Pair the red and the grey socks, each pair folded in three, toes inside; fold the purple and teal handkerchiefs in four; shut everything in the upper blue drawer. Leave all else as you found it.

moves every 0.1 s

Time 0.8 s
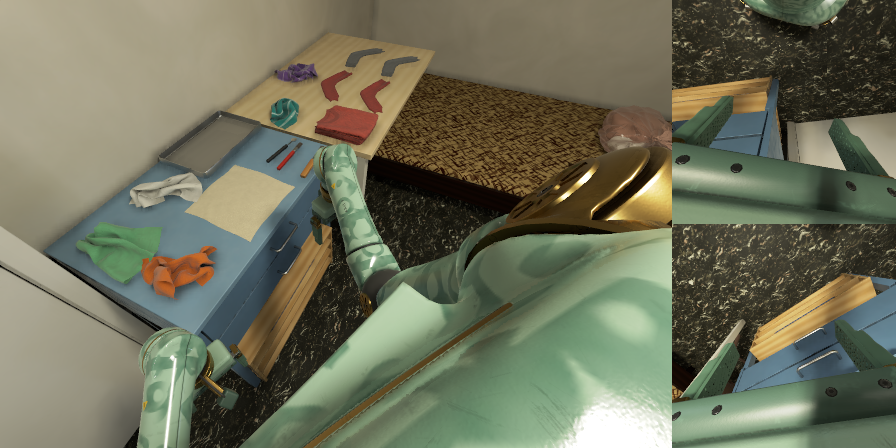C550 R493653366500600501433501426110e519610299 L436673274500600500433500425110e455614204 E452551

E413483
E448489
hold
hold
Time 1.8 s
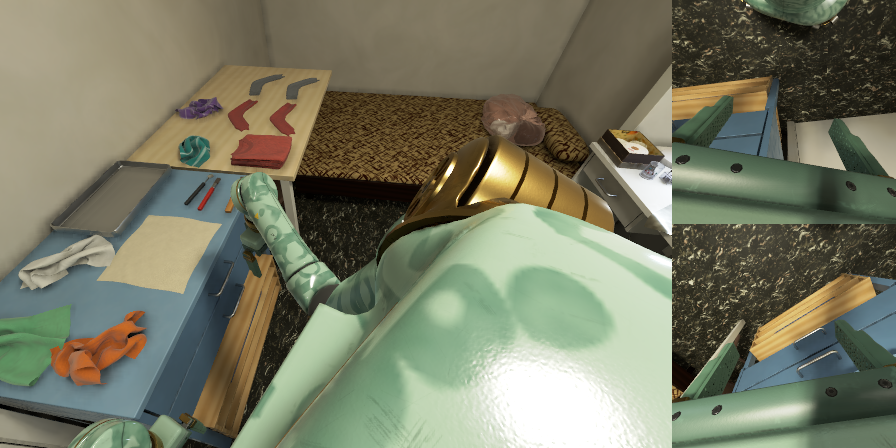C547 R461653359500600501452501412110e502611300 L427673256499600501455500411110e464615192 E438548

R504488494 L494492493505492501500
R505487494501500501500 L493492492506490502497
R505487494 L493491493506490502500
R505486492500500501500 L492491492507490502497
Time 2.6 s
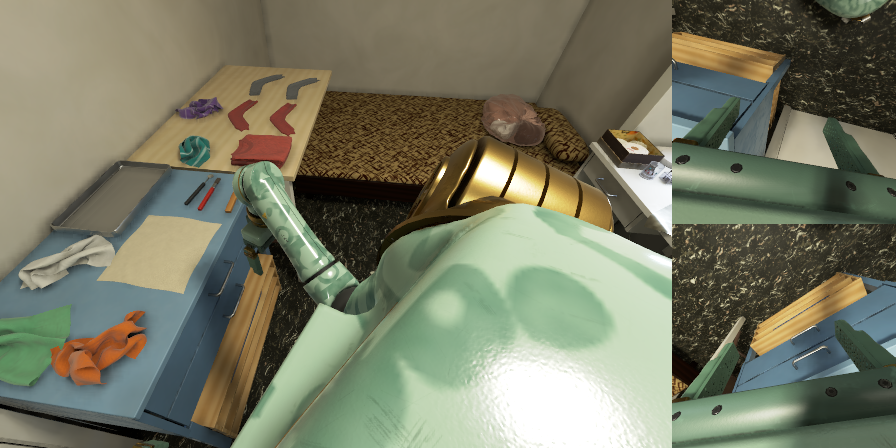C547 R465640353497600503452501412110e512613302 L420665249490598519484518403096e470617181 E438548

R506481493e545494541 L490488490508487502500
R507482491e546489545 L490488490509487502496
R509482490499500501500e535487535 L488487489509486503500
R508481490499500502500e526487527 L488487488509486503496
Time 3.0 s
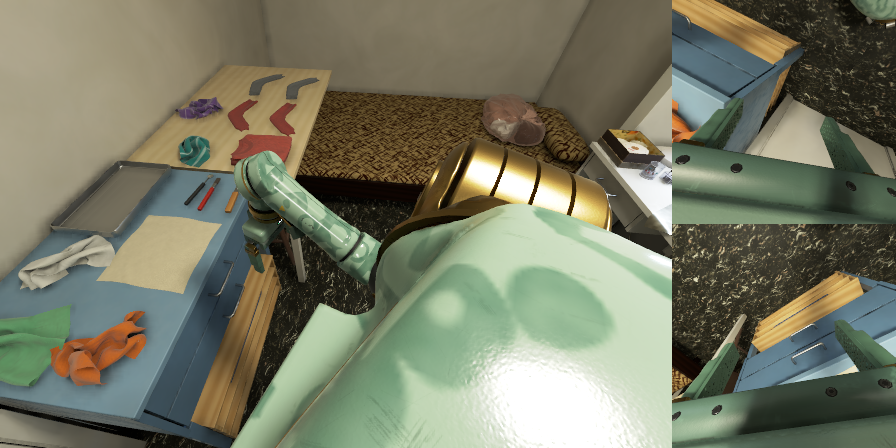C547 R468632349495600505452502412110e529610317 L415659244481594529503530405089e473617175 E438548

R507480490500500502500e522486525 L488486488509486503500
R507480490e519485523 L488486488509485503496
R507480490499500501500e516485521 L488486488509485503500
R507480491500500502500e514485519 L488486488509486503497
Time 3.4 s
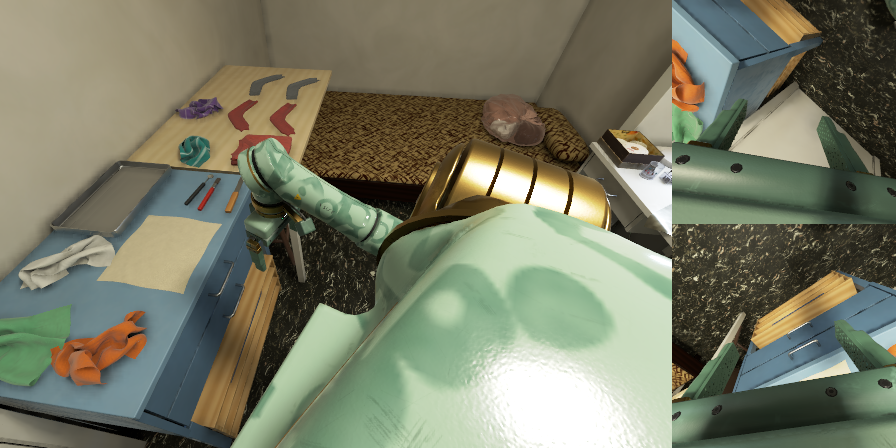C547 R471624345492600505452501412110e537603327 L410653239470588537522544413081e479617170 E438548

R507480491e513485518 L488486488509486503500
R507480491500500501500e510485517 L488486488509486503496
R507480491500500502500e509485516 L488487488509486503500
R507481491e508485515 L488487488508486503497
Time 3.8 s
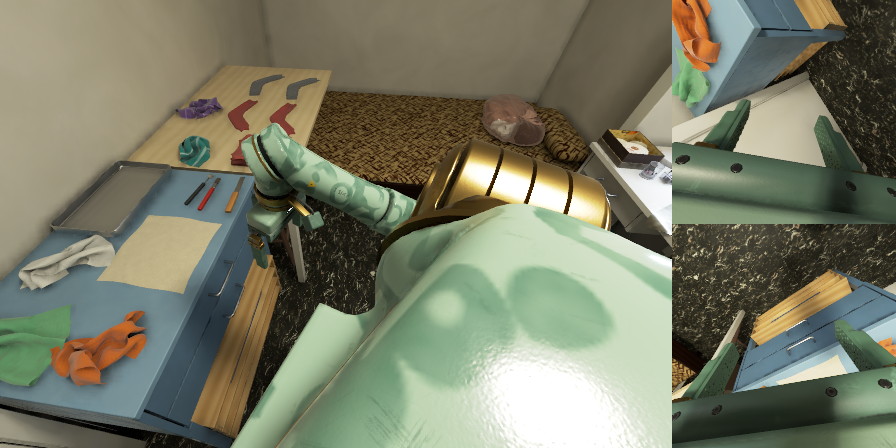C547 R474615341489599506453501412110e542597335 L404647234458581541537556426074e484616168 E438548

R506481491500500501500e506485514 L488486488508486503500
R506482492500500501500e505485513 L489487488508487503496
R506483492500500501500e505487511 L489488488508488503500
R504488494501500501500e503491507 L490489489507488502500
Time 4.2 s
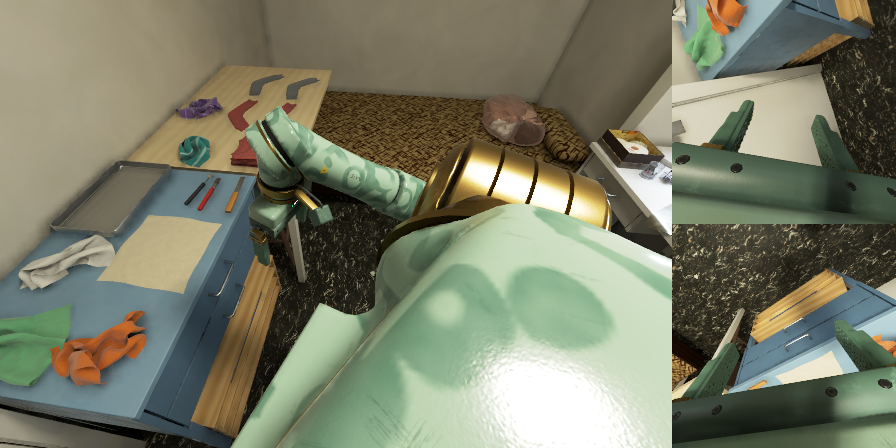C547 R477607337488599507453500412110e545591340 L399641228447574541548566443067e489615168 E438548

Re502496503 L494493494504493501500
R500499500 L498498498501498501500
hold
hold
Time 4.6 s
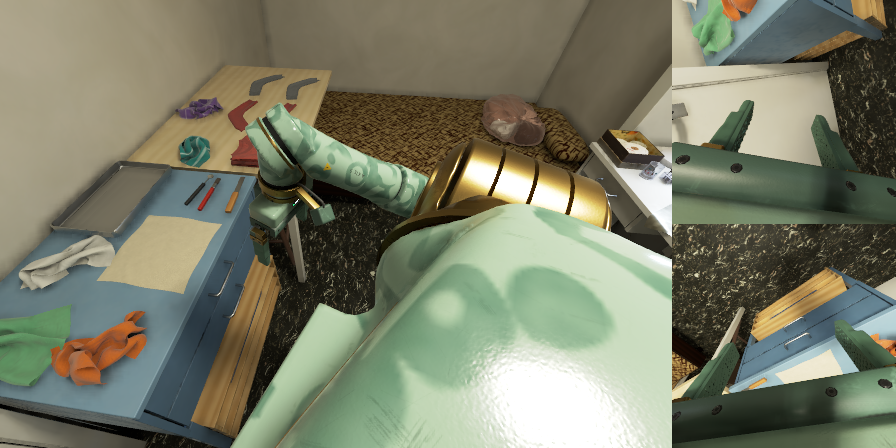C547 R477606336487599508453501412110e545590341 L398640227443572540551569448067e490615169 E438548

hold
B500498500
B500495501
B500492502
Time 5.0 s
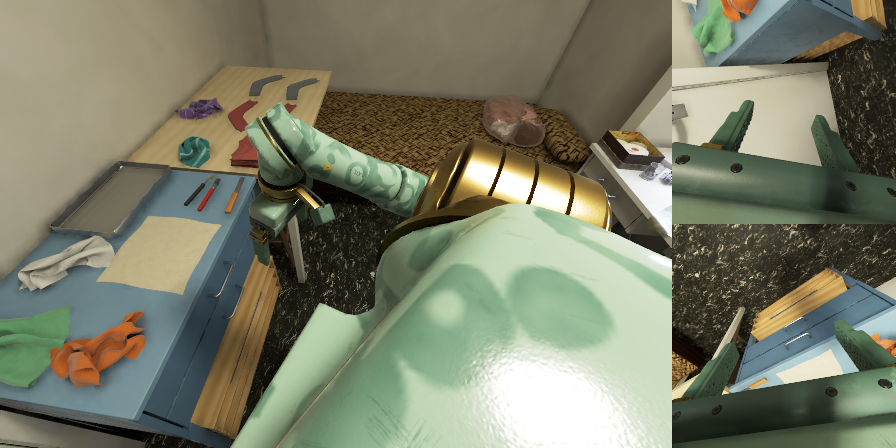C547 R477606336487599508453501412110e545590341 L398640227444572540551569448067e490615169 E438548

B500489503
B501486504
B501482505
B500479506
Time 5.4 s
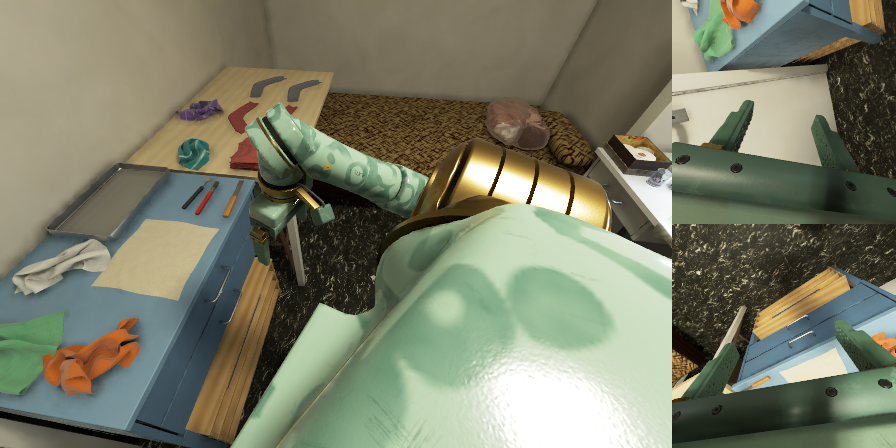C547 R477606336487599508453501412110e545590340 L398640227444572540551569448067e490615168 E438548

L501499501 B500476507
B501473507
B501470508
B501467509
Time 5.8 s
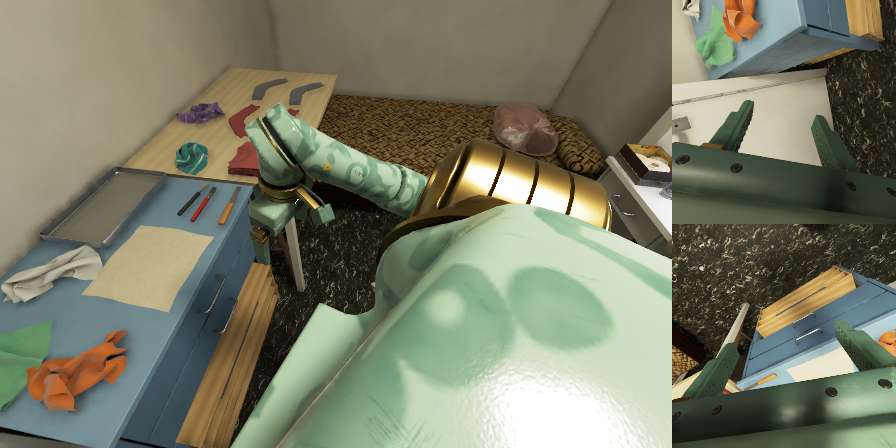C547 R477606336487599508453501412110e545590339 L398640227444572540551569448067e489615167 E438548

B501465509
B501463510
B501460511
B501457511
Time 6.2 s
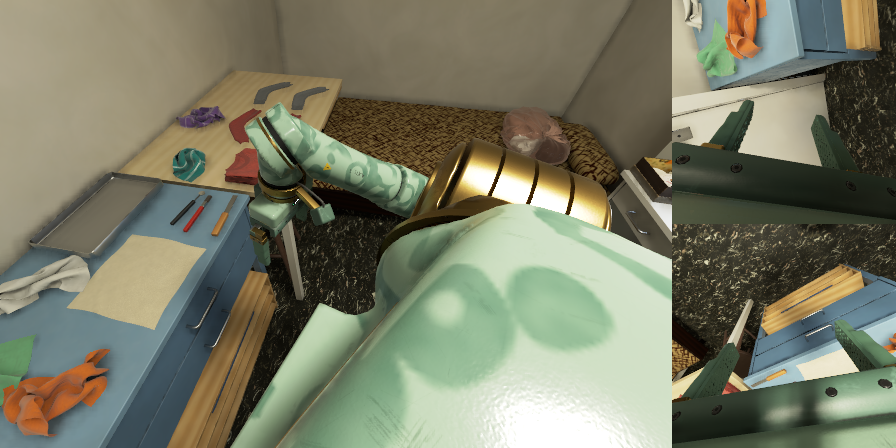C547 R477606336487599508453501412110e545590339 L398640227444572540551569448067e489615167 E438548

B501455512
B502454512
B502452513
B501451513
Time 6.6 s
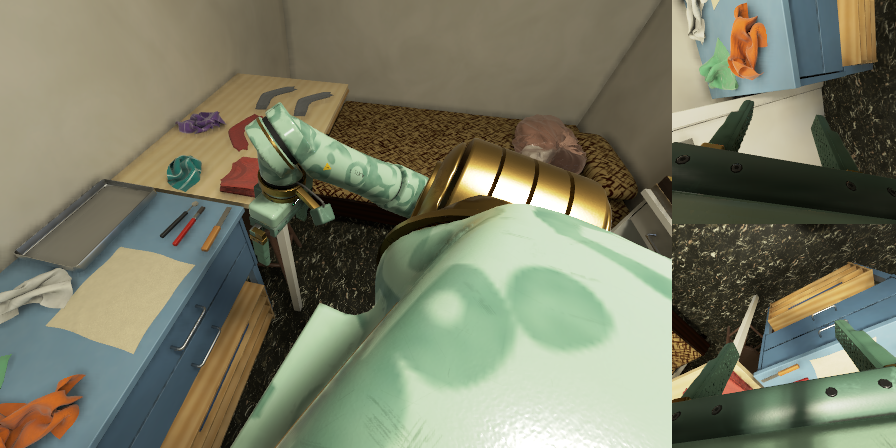C547 R477606336487599508453501412110e545590339 L398640227444572540551569448067e489615167 E438548

B501450513
B502448514
B502447514
B502447514
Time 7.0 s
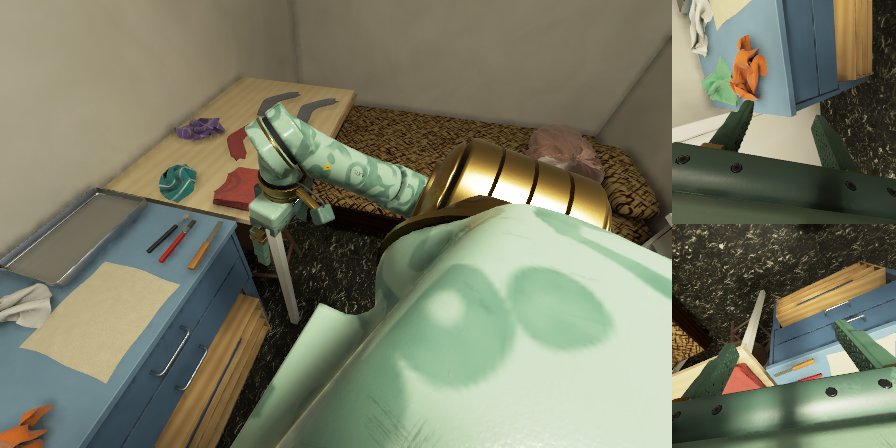C547 R477606336487599508453501412110e544590338 L398640227444572540551569448067e489615166 E438548

B502446515
B502446515
B502445515
B501446514
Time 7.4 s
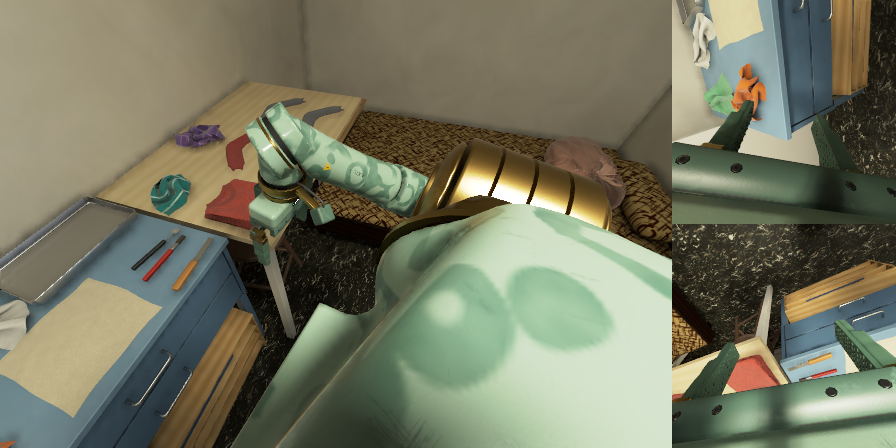C547 R477606336487599508453501412110e544590338 L398640227443572540551569448067e488615166 E438548

B501447514
B502446515
B502447514
B502448514
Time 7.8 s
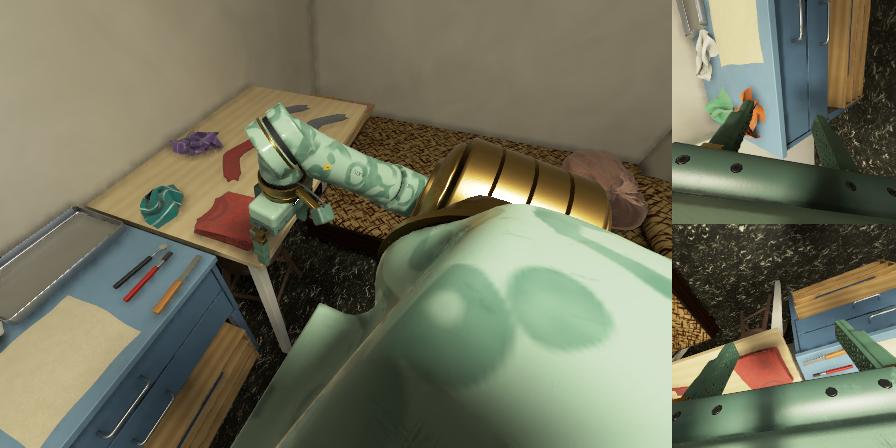C547 R477606336487599507453501412110e544590338 L398640227443572540551569448067e489615166 E438548

B502449514
R500499499 B501450513
B501452513
B502454512
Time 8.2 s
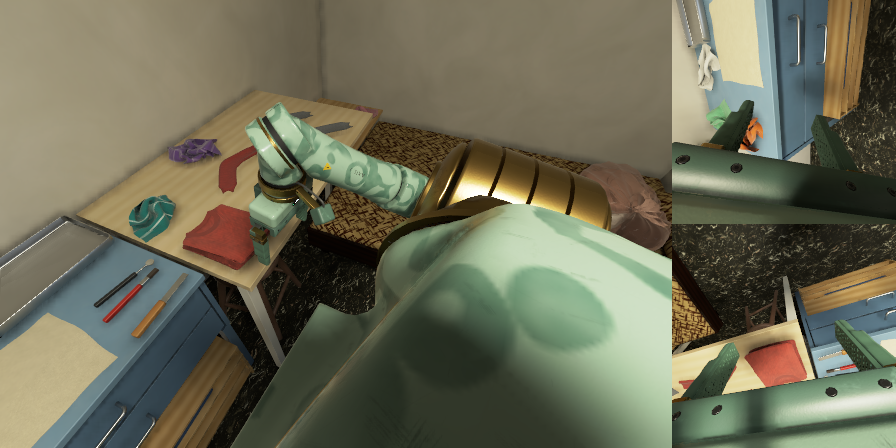C547 R477606336487599508453501412110e544590339 L398640227443572540551569448067e488615167 E438548

B502456512
B501458511
B501460511
B501462510
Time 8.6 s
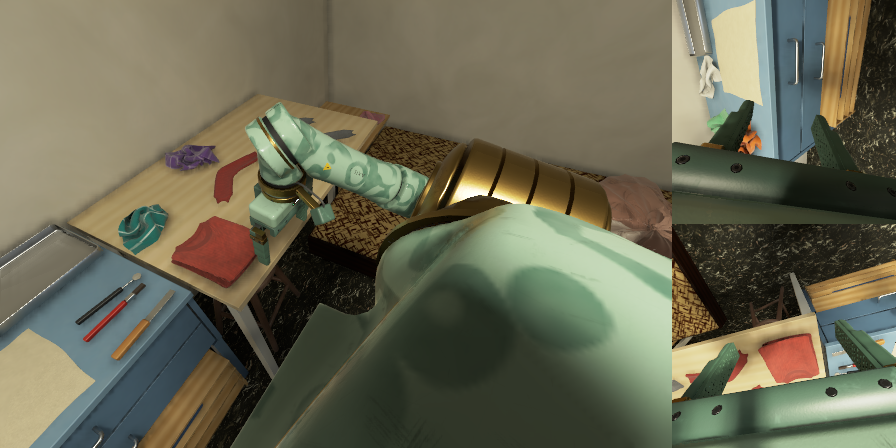C547 R477606336487599508453501412110e544589339 L398640227443572540551569448067e489615167 E438548

B501464509
B501468509
B501470508
B501473507
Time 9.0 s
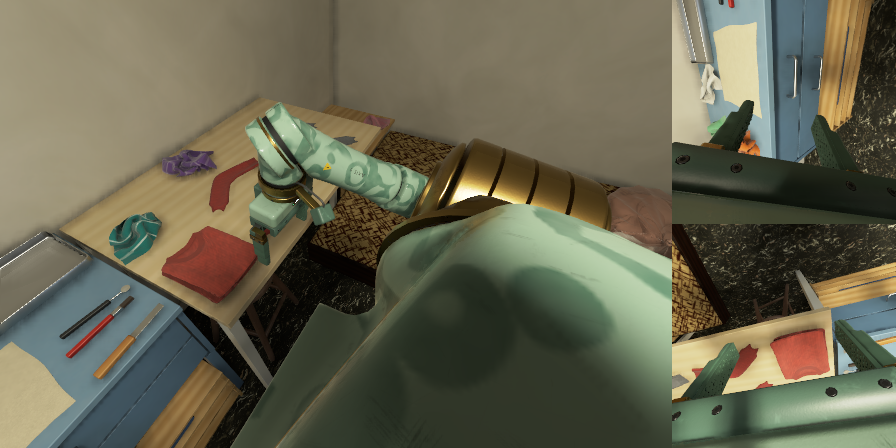C547 R477606336487599508453501412110e545589340 L398640227443572540551569448067e489615168 E438548

B500476507
B500479506
B501482505
B501485504
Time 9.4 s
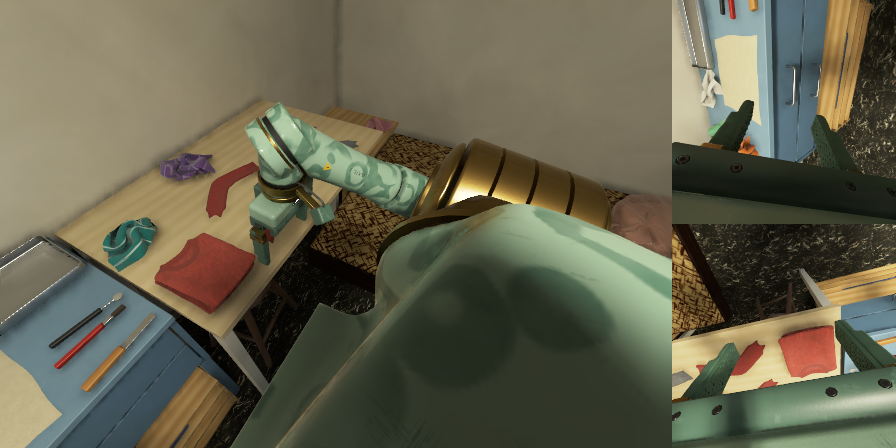C547 R477606336487599508453501412110e545589340 L398640227443572540551569448067e490615168 E438548

B500489503
B500492502
B500495501
hold
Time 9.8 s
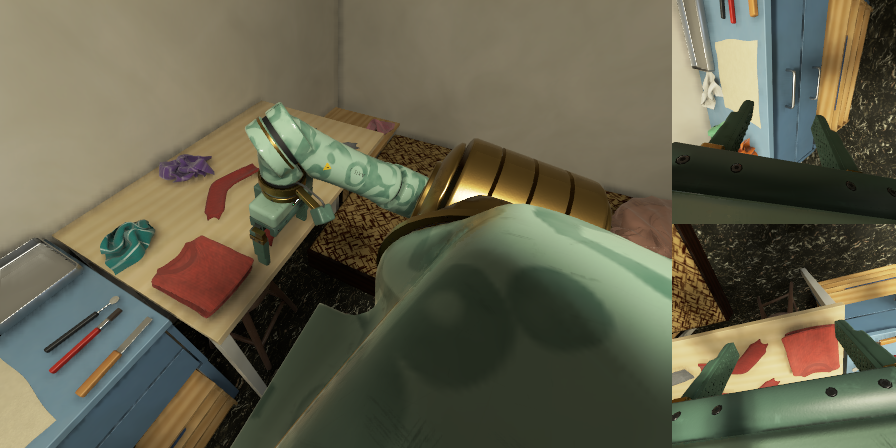C547 R477606336487599507453501412110e545590341 L398640227443572540551569448067e490615169 E438548

hold
hold
hold
hold
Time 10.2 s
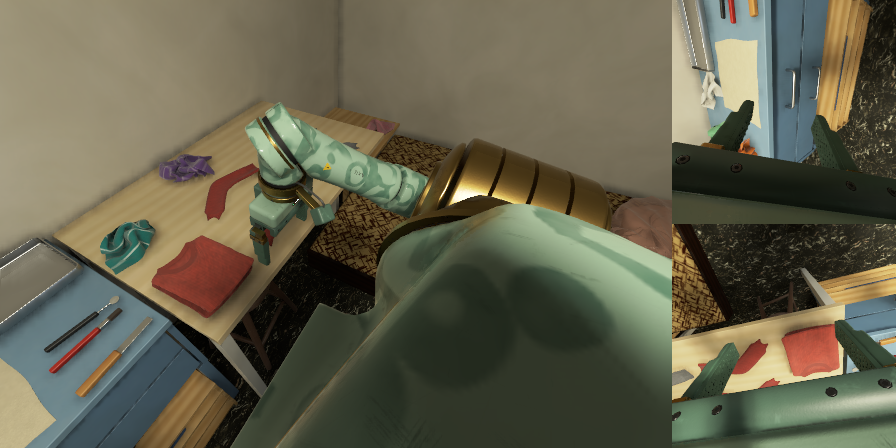C547 R477606336487599508453501412110e545590341 L398640227443572540551569448067e490615169 E438548

R500501500 L500501500
R500504500e500505500 L500505500e500504500
R500510500e499511501 L500511499e500511500
R500517500e499517502 L500517500e500517500
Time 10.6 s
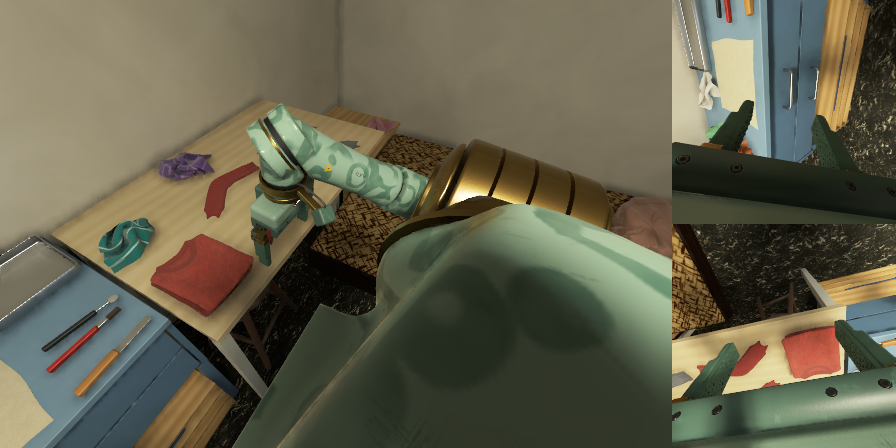C547 R478606336487599508453501412110e546589341 L398640226444572540551569448067e491614169 E438548

R500523500e500522500 L500522500e500519500
R500527500e501526496 L500526500e500520499
R500526500e500525497 L500525500e500519499
R500522500e500522500 L501522499e500519500
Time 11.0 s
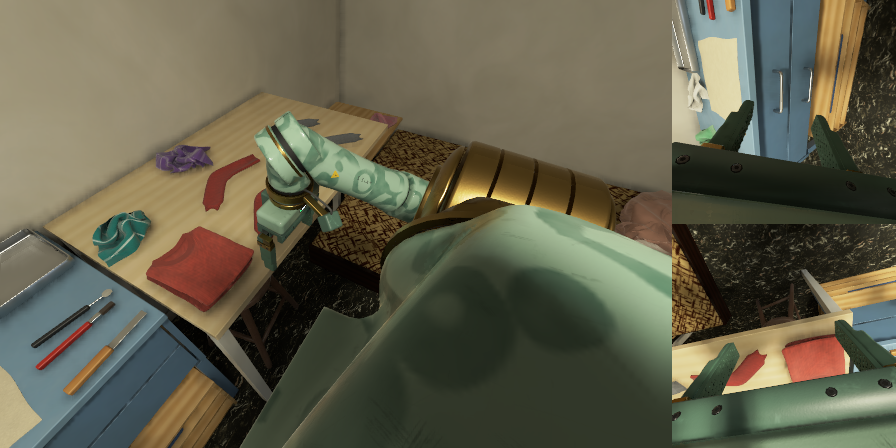C547 R480608335487599507453501412110e548590338 L401642225444572540551569448067e493613167 E438548

R500521500e499520502 L501520499e500519500
R500524500500500499500e498522501 L500521500500500499500e499520500
R499525500499500498500e497522501 L500521500e499519500
R499524500499500498500e497521501 L500520500e500518500
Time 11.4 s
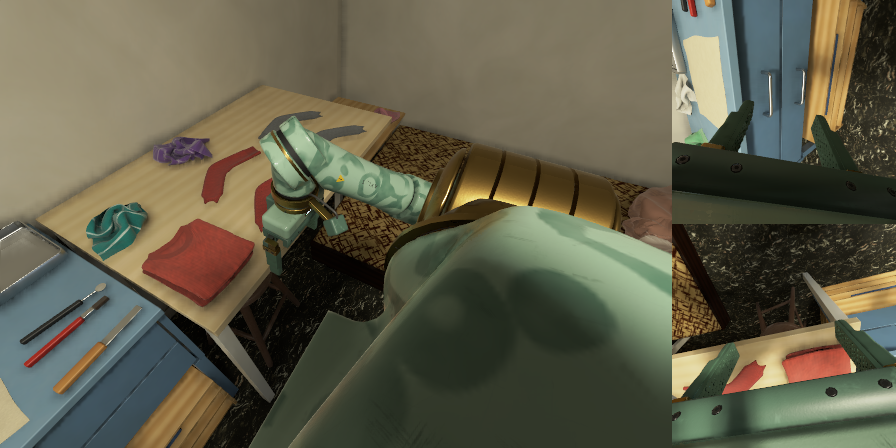C547 R482610333489599507453501412110e551590337 L404642223444573540551568448067e496612165 E438548

R499523501499500498500e498520502 L500519500e500518500
R499524501e498520502 L500519500e500518499
R499525501499500498500e498521502 L500520500e501518499
R499525500499500498500e497521502 L500519500e501518499
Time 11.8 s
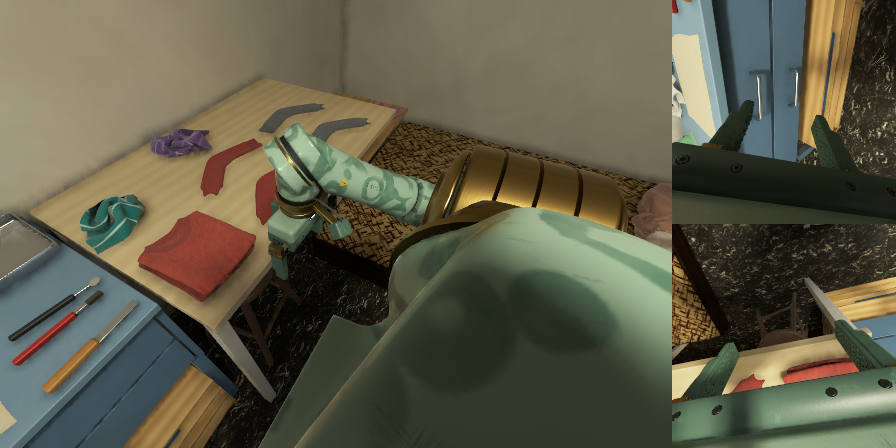C547 R485612332492600505453501412110e553591336 L407642222444573540551568448067e499611163 E438548

R499522500499500498500e497519503 L500517500500500501500e501518500
R499517500e497516506 L500513500e500518500
R500509500e498510505 L500506500e500512500
hold
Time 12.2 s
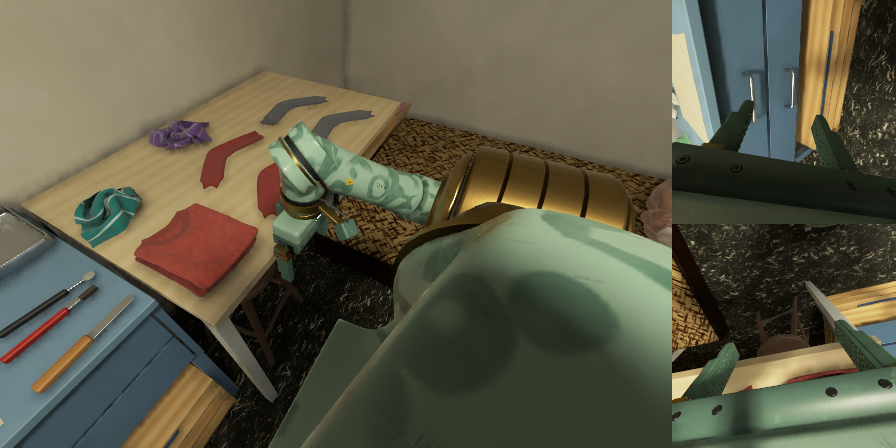C547 R487610331493600504453501412110e554590337 L410639220444572540551569448067e502611162 E438548

hold
hold
hold
hold
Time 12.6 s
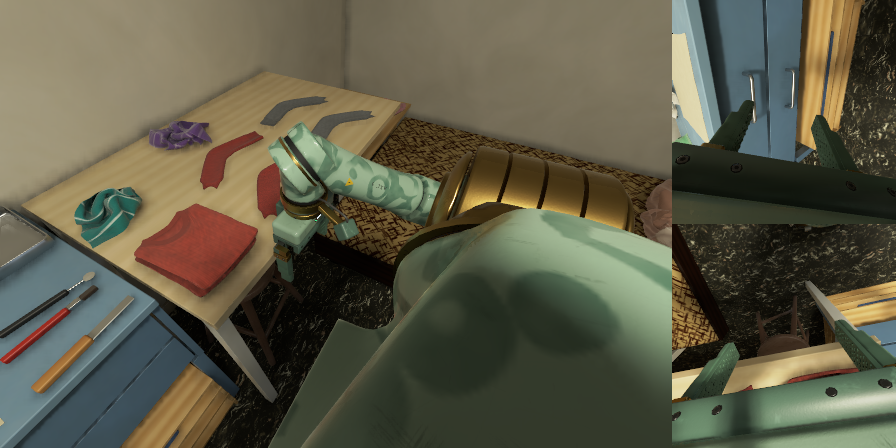C547 R487611331493600504453501412110e554590337 L409639220444572540551569448067e502611162 E438548

E507500
R500500500 E527499
E558498
E591496
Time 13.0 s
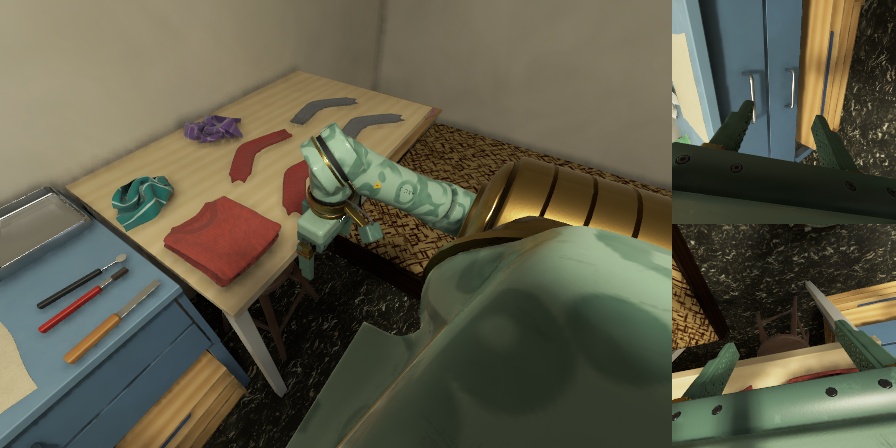C547 R502611332494600505440501420110e569591328 L409639234450572548543569441067e492611163 E446548

E619495
E638494
E645493
E641493
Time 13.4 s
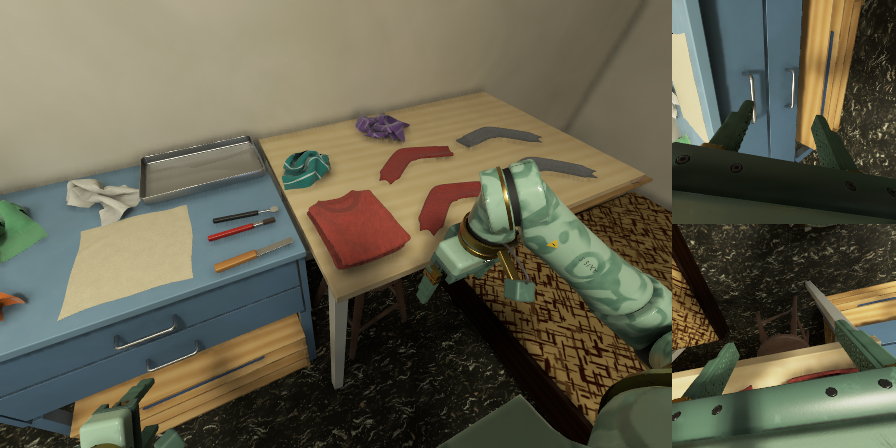C546 R559611313498600508406501467110e612591273 L427640284485572568502569427067e456612179 E480546

E624494
E597496
E562498
hold
